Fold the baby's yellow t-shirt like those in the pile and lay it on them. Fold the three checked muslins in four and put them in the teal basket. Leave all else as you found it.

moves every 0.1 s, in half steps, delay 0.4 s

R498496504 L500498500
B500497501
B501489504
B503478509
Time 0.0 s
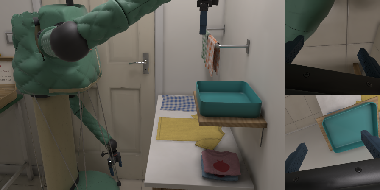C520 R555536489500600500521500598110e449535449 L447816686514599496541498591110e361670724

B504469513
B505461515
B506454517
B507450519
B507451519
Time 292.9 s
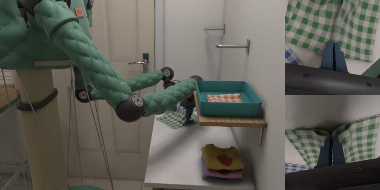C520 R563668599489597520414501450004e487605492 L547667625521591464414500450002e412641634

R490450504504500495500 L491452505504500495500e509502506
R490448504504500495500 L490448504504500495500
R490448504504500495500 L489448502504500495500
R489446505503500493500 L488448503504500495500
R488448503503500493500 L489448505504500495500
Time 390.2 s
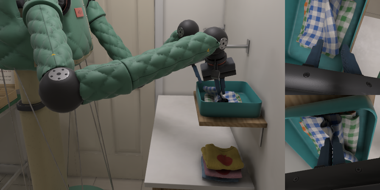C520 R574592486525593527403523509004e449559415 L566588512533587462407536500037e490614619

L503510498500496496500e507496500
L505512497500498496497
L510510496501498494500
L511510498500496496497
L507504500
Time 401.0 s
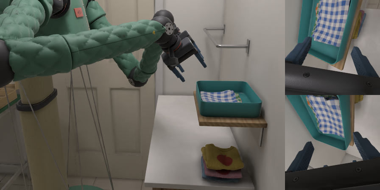C520 R548572489559575531420559508090e413536399 L551572519553577465420559508090e492615627

R480496503499500498500
L500500500
L503500498500500500500
hold
R496496505
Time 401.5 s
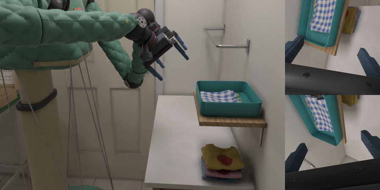C520 R530569490564572524424565508110e401514396 L535569533557572460424564507110e485621638

hold
hold
R496496505 L496496505
R496498505
L497498502
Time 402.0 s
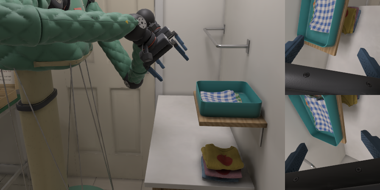C520 R531569490564572525424565508110e401513396 L536569532557572460424564507110e485621638

hold
hold
L498496504
hold
hold
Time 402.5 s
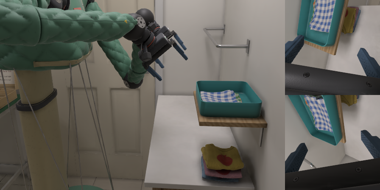C520 R530569491564572525424565508110e401513396 L535569533557572460424564507110e485621638

hold
hold
hold
hold
hold
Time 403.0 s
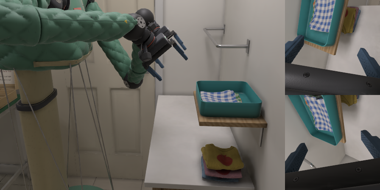C520 R530569491564572525424565508110e401513396 L535569533557572460424564507110e485621638

hold
hold
